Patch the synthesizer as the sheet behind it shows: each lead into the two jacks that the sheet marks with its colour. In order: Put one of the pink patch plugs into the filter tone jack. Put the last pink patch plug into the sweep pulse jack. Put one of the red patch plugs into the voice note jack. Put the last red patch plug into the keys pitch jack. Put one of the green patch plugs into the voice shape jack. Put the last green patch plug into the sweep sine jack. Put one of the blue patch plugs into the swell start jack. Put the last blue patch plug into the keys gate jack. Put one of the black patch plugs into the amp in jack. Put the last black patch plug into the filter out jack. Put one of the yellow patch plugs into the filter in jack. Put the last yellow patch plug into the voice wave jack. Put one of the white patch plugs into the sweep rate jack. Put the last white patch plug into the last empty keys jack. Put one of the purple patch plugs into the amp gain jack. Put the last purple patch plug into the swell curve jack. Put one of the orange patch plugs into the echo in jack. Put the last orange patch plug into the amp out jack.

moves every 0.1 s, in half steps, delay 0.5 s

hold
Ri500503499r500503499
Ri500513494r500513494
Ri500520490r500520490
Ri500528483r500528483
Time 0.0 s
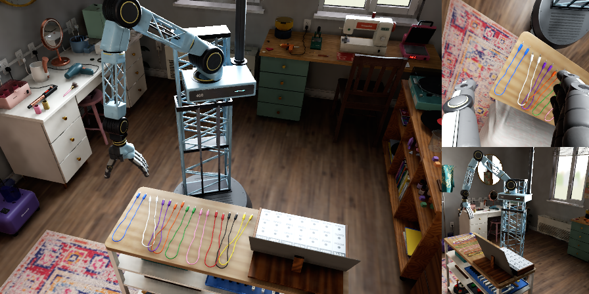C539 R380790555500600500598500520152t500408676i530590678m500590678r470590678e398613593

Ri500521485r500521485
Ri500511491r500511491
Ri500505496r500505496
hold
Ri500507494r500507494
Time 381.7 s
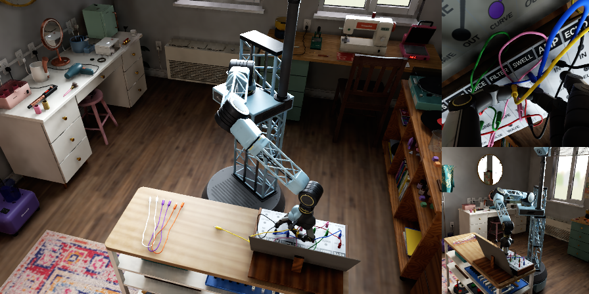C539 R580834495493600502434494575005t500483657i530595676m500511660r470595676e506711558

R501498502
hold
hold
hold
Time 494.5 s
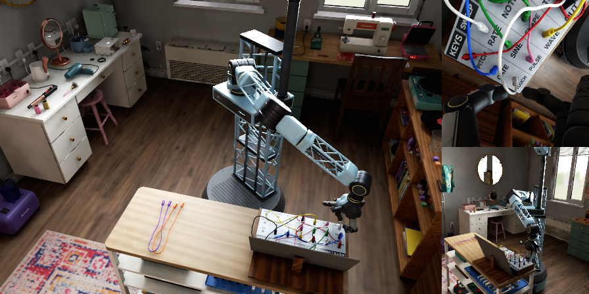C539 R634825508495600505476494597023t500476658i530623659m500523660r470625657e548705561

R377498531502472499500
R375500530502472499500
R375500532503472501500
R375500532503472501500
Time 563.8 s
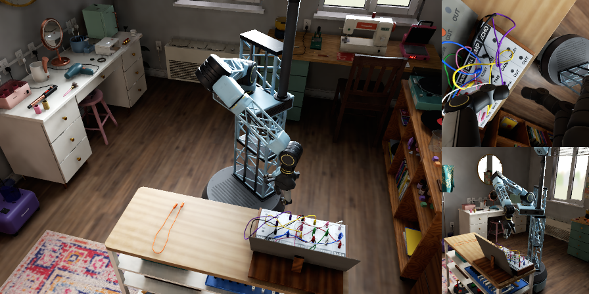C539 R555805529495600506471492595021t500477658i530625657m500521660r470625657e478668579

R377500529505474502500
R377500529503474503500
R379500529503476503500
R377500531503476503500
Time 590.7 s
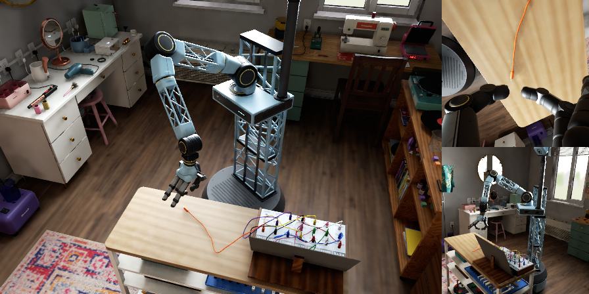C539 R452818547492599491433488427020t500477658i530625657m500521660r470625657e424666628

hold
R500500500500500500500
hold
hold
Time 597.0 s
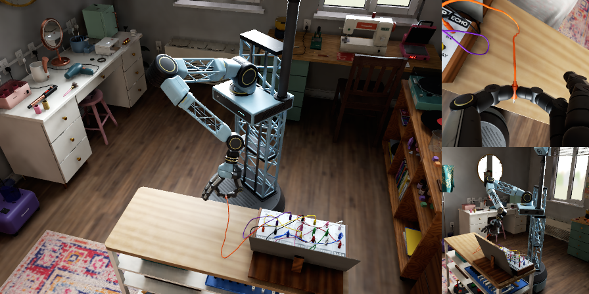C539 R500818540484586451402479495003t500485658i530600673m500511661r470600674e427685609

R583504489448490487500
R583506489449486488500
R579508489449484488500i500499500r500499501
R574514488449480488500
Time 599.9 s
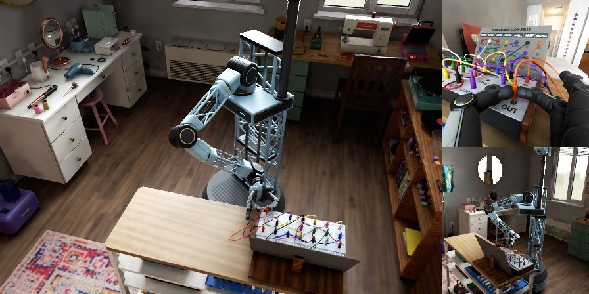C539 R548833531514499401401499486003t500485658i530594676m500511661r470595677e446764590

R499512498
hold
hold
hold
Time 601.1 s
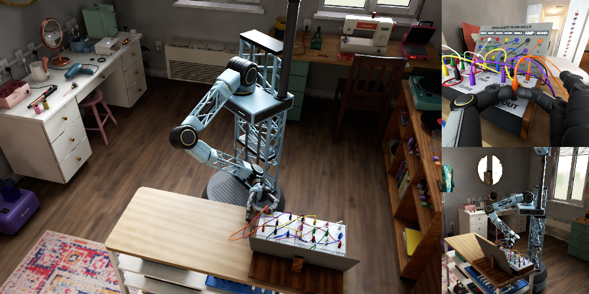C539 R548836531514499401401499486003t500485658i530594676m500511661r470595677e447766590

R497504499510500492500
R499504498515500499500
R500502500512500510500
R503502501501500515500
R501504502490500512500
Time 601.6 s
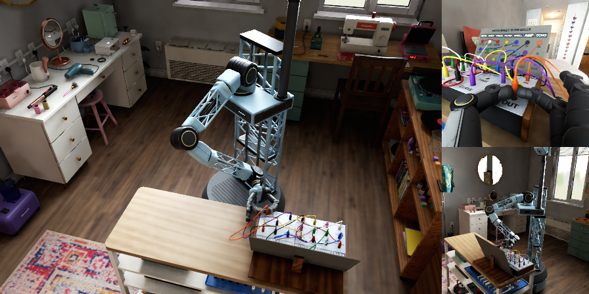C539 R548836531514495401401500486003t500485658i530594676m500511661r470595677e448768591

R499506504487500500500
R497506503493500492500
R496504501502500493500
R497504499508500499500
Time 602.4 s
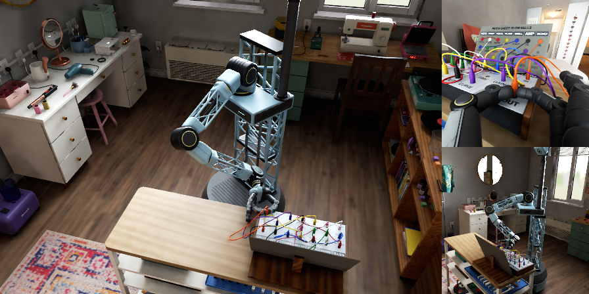C539 R548837531514497401401498486003t500485658i530594676m500511661r470595677e448768591

hold
hold
hold
hold
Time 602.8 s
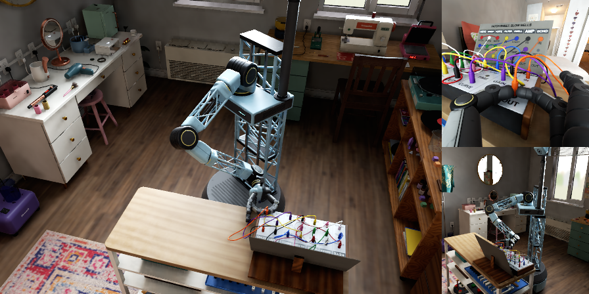C539 R548838531514500401401499486003t500485658i530594676m500511661r470595677e447767591

Rt500513492m500479486
Rt500505497m500492496
Rt500499500m500500501
Rm500501500
Rt500499500
R500500500t500499500m500501500
Rt500497500i500502499m500504500r500502499
Rt500492500i500511495m500508499r500511494
Rt500490500i500516491m500508499r500517491
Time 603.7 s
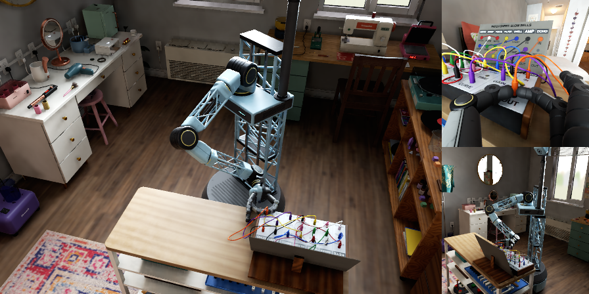C539 R548838531514500401401499486004t500484659i530594676m500512661r470595677e447767591

Rt500491499i500517490m500505499r500522486
Rt500493499i500515490r500516489
Ri500511492r500512491
Rt500498500i500509493r500507494
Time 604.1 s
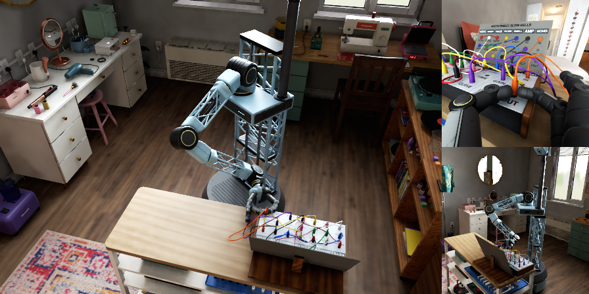C539 R548838531514500401401499486009t500483658i530595675m500514661r470596676e447767591

R500500500503500501500i500507495r500504496
R500500500509500501500t500501501
R499498498520500503500t500502501i500502498r500502498
R501496497532502506500
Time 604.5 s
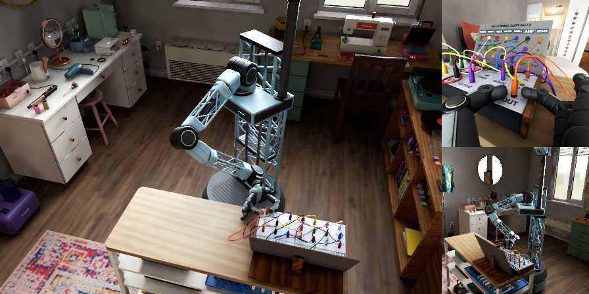C539 R548838531514500401401499486025t500473657i530617663m500521660r470620661e447767591

R501496497541502507500t500503501i500501499
R501496497545502507500t500503500i500503497
R499494496548502508500t500503500i500503497
R499494498548502508500i500504496
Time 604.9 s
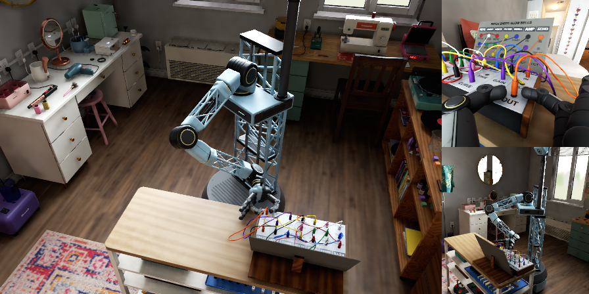C539 R548838531514507401401499486025t500473658i530624657m500521660r470624657e446764591

R501494497548500508500i500503497e508402474
R501496497550500508500i500503497
R501496497548502508500
R501494497548502508500i500503497
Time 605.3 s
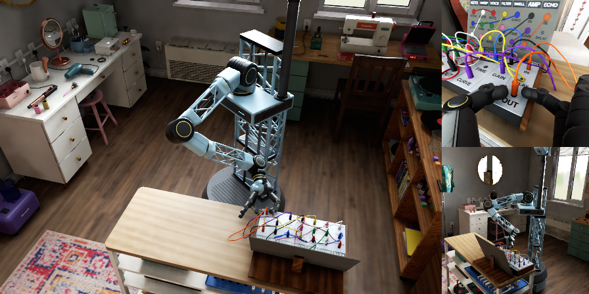C539 R548838531511538408401498487022t500476658i530621661m500521660r470624657e443750588

R499496496546502509500i500503497
R499496496545502507500i500506495
R501496497543500508500
R501494496541500509500i500507493e544424480
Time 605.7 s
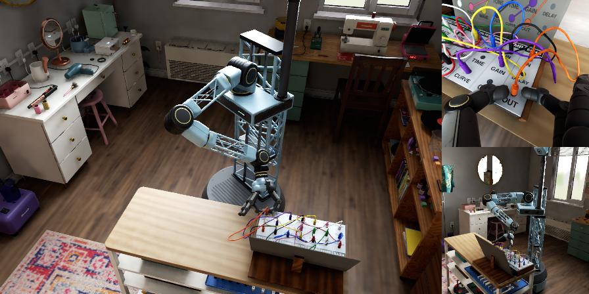C539 R548838531508564424401498487021t500477658i530619662m500521660r470624657e444735584

R500496494541502509500i500503497e528464488
R498496494543502508500i500502498e509506495
R497498497543500508500e506524494
R499498496541500509500i500504496
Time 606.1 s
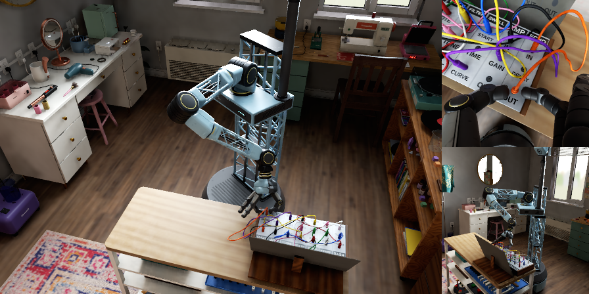C539 R548838531503587451401496487021t500477658i530622660m500521660r470624657e453710578

R501500497537500508500
R501498497527500505500e526498484
R498500501516500503500i500503497
hold
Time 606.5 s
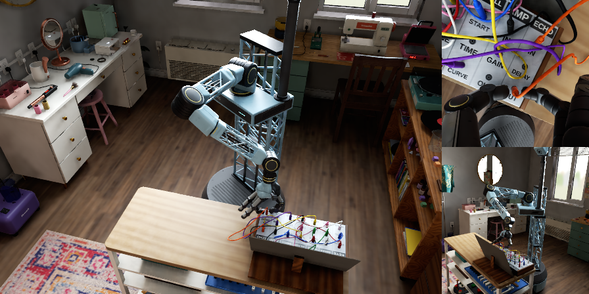C539 R548837531498597475401495487021t500477658i530622660m500521660r470624657e456706576

hold
Ri500503497
hold
hold
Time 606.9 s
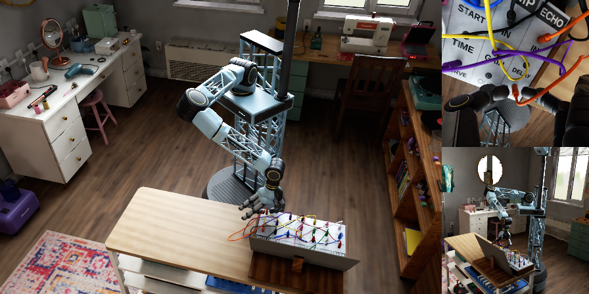C539 R548836531494600499401494485021t500477658i530621660m500521660r470624657e462708573

R497500499i500503497
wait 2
R498500501t500502500i500505495m500498500
Rt500505500m500495500
hold
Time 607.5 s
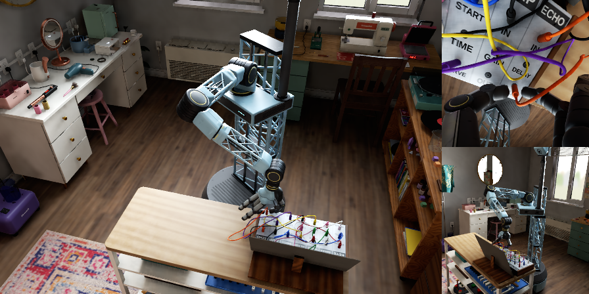C539 R548836531494600499401494485021t500477658i530620661m500521660r470624657e462708573

Rt500504500m500495500
Rt500499500m500495500
Rm500495500
Rt500500499m500499499
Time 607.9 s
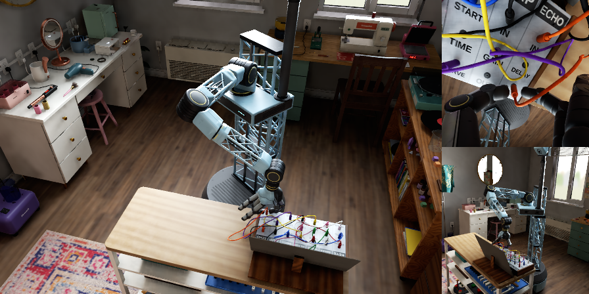C539 R548837531494600499401494485019t500478658i530619662m500520660r470624657e462708573

Rt500509495i500503497m500488493r500496504
Rt500517490i500499500m500478484r500494505
Rt500520487i500496503m500472479r500493506
Rt500519488i500495504m500473480r500492506
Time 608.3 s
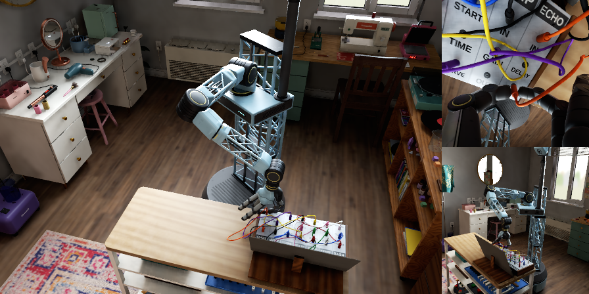C539 R548836531494600499401494485010t500480658i530619662m500514660r470624657e462708573

R498494501t500520488i500496503m500472480r500492506
R498490501r500492506
R498486501i500498501r500492505
R498482501i500498501r500492505
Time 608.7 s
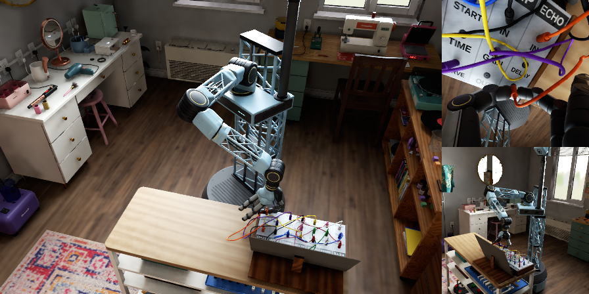C539 R548837531494600499401494485006t500482657i530614666m500511658r470619661e462708573

R498482501i500498501r500492505
R502486499i500496503r500492505
R506488500500504500500i500495503r500492504
R513488500500512500500i500497502r500495502
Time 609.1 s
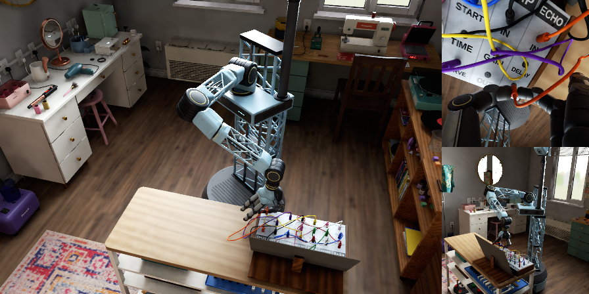C539 R548836531494600499401494485006t500483657i530610669m500512659r470611668e462708573

R519490500498528501500i500501499r500497501
R523496498498544501500i500500499r500497501
R523498498498556501500
R523500498498560501500i500496502e519508489
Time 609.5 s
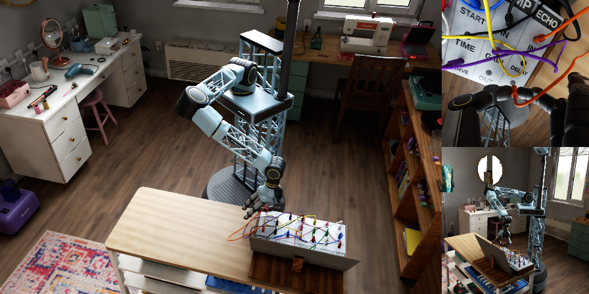C539 R548832531494600499401494487006t500483657i530606672m500512659r470600674e462705573

R523498498498560501500i500494503e519508489
R523498498498558501500e523508487
R522498496499552503500
R523500494499542503500t500520488i500496502m500470479
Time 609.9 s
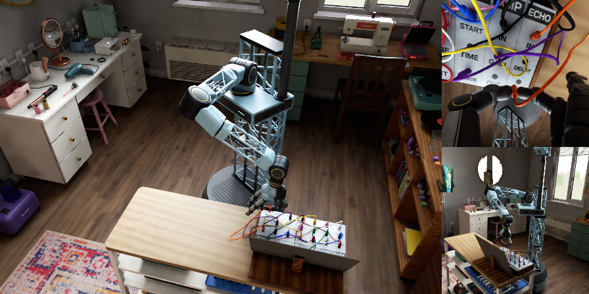C539 R552831531493600500401493511006t500483657i530604672m500512659r470596676e464704572

R520502491498524501500
R518504491
R513502493500502500500
R509502495
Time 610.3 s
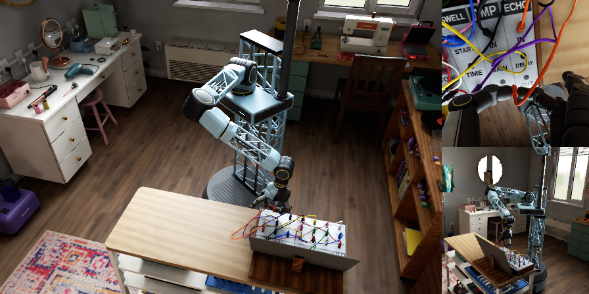C539 R557831530492600502415492552006t500483657i530598675m500512659r470595676e469705570

hold
hold
hold
R500502500499500498500
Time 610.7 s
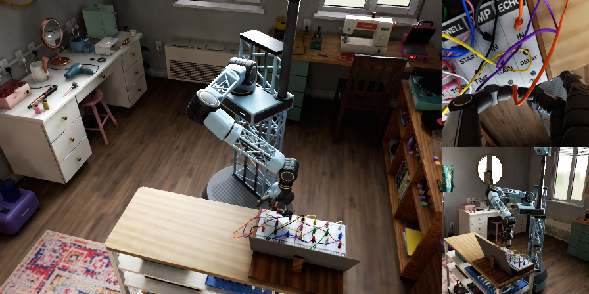C539 R561831528492600502424492565005t500483657i530595676m500512659r470595676e473706567

R502506499
R502512499501500497500
R502514499
R500514500
R500512500
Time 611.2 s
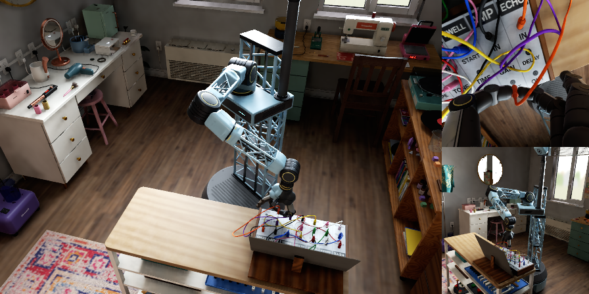C539 R562831528492600502424492565005t500483657i530595676m500512659r470595676e475707567

R500508500
R500506500
hold
hold
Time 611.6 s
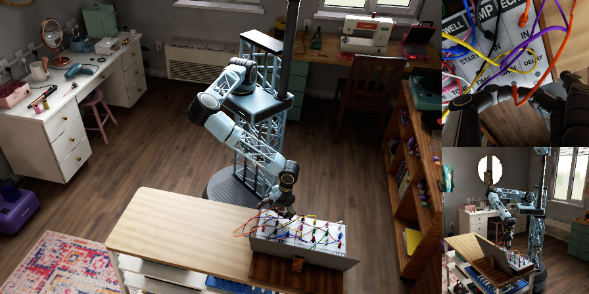C539 R562834528493600503424493565005t500483657i530595676m500512659r470595676e474709567

hold
hold
R500508500
R500512500
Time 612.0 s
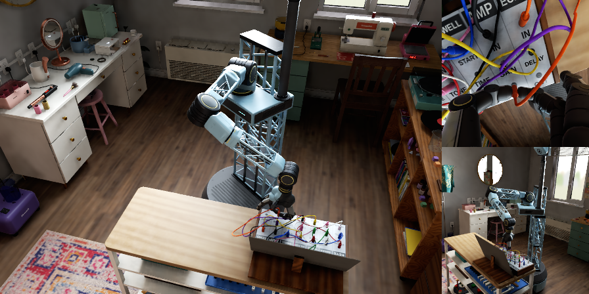C539 R562835528494600503424493565005t500484657i530595676m500512659r470595676e474710567

R500516500
R500516500
R500518500
R500520500
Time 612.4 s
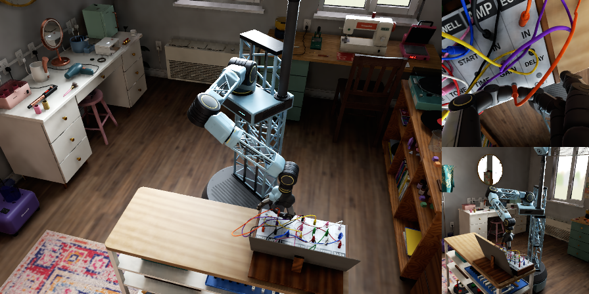C539 R562836528494600503424493565005t500484657i530595676m500512659r470595676e474710567

R500522500
R500524500
R500526500
R500524500
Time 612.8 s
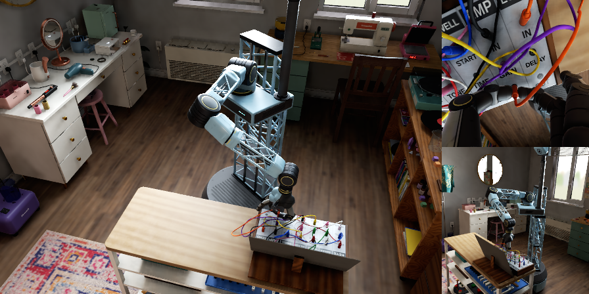C539 R562837528494600503424493565006t500484657i530595676m500513659r470595676e475711566

R500516500
R498510501
R498506501
R498504501i500498500
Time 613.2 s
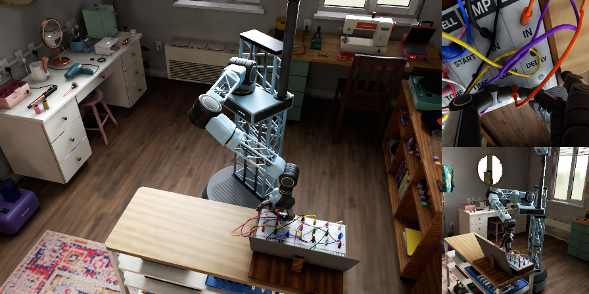C539 R562838527493600503424493565006t500484657i530597676m500513659r470595676e476712566

Rt500514492i500504498m500477486r500507497
Rt500502498i500519489m500494496r500520489
Rt500494501i500516491m500506501
Rt500493501i500518488m500508501r500518488
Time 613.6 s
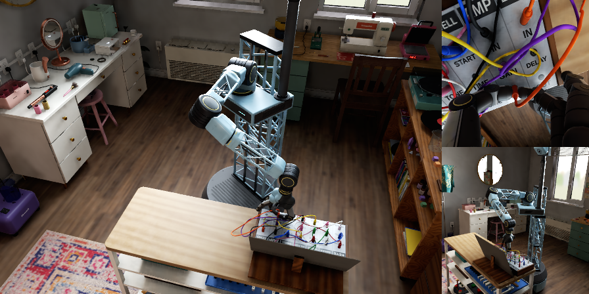C539 R562838527493600503424493565006t500484657i530597676m500513659r470595676e476711566

Rt500493501i500514489m500509502r500513490
Rm500505501r500509492
Rt500496501m500501500
R500500500t500497501i500503497r500503497
Rm500499500r500505496
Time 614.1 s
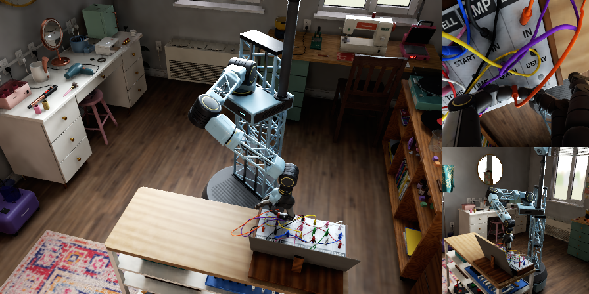C539 R562838528493600503424493565008t500482657i530611668m500514658r470611668e475711566

Rt500498501i500503497
Ri500504496r500503497
Rt500499501
R500498500
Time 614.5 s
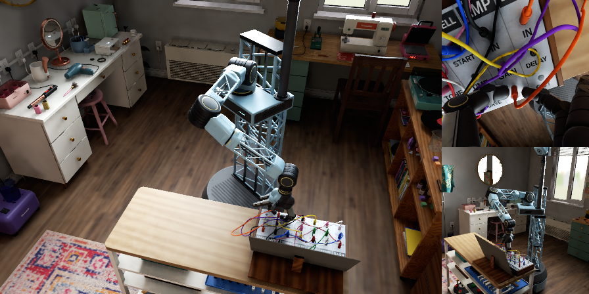C539 R562839528494600503424493565021t500477657i530622659m500521660r470621660e475712566

R501490502
R501476504t500501500
R500448506e490472508
R501418508e486452514
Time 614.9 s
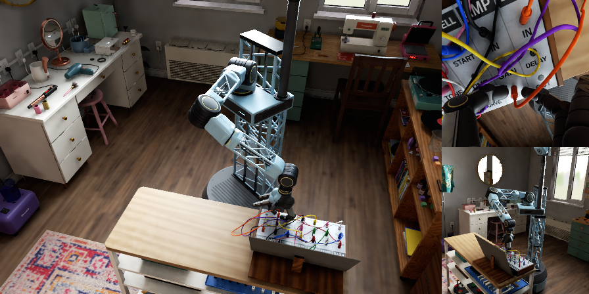C539 R562839528494600502424493565022t500476658i530622660m500521660r470625657e475711566

R500390506e483432519
R498374505t500501499e483424523
R489374504e477424530
R472386504e469428537
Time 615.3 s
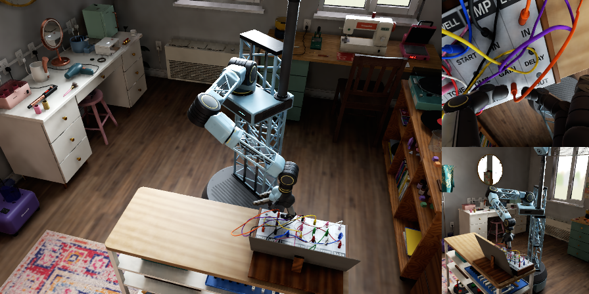C539 R562833528493600503424493565021t500476658i530622659m500521660r470625657e474708567

R441406508502492499500e443442548
R411422513501484497500
R391434516501476496500
R382438515499472496500
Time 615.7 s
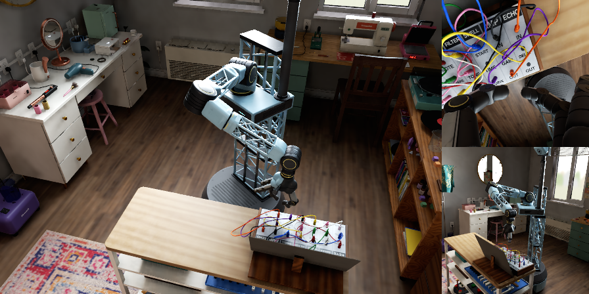C539 R562811529493600502424494565021t500476658i530622659m500521660r470625656e471696570

R382442515501468496500
R385442516501468496500e409488590
R391448516501470496500
R405454513501474497500
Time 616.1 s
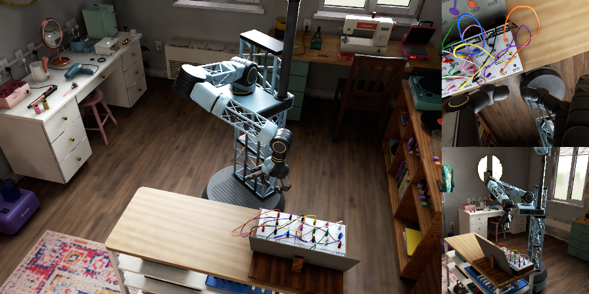C539 R548791531495600501419495559020t500477658i530622659m500521660r470625656e459683581

R435468508502482499500
R467482503502490499500
R487494500
hold
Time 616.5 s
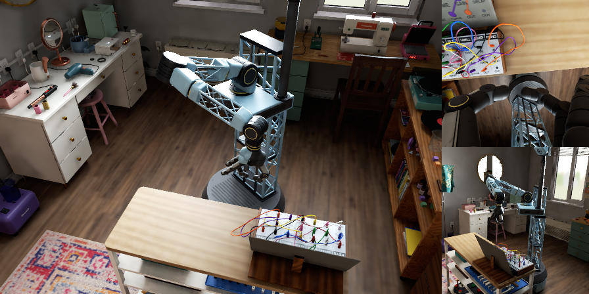C539 R520777535499600499407499536020t500477658i530622659m500521660r470625656e434677605

hold
hold
hold
hold
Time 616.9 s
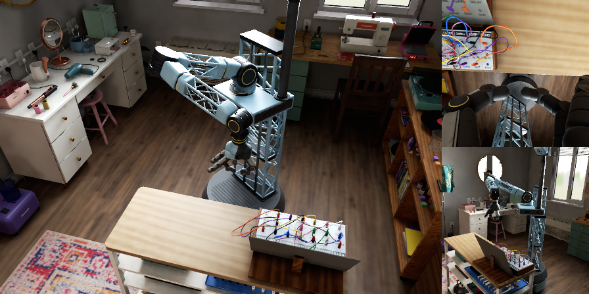C539 R511773536500600500404500527020t500477658i530622659m500521660r470625656e429676612

hold
hold
hold
hold
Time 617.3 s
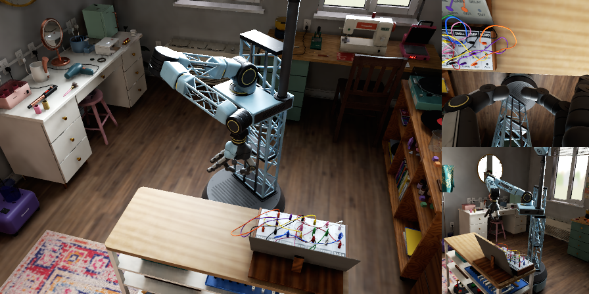C539 R511773536500600500404500527020t500477658i530622659m500521660r470625656e429676612

hold
hold
hold
hold
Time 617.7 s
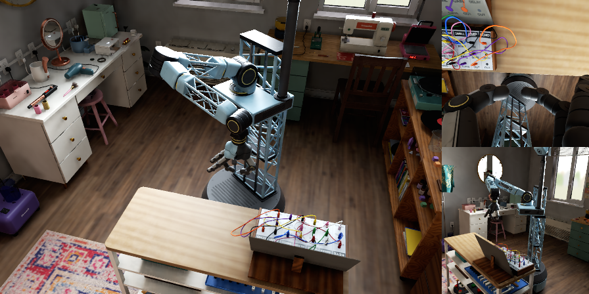C539 R511773536500600500404500527020t500477658i530622659m500521660r470625656e429676612

hold
hold
hold
hold
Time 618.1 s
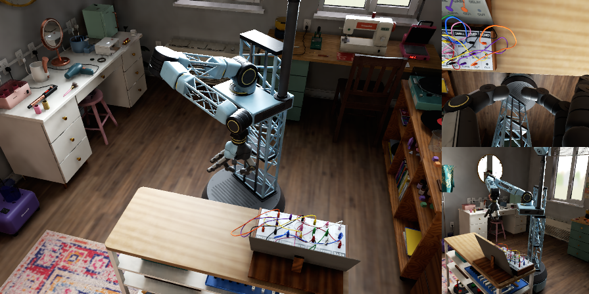C539 R511773536500600500404500527020t500477658i530622659m500521660r470625656e429676612

done
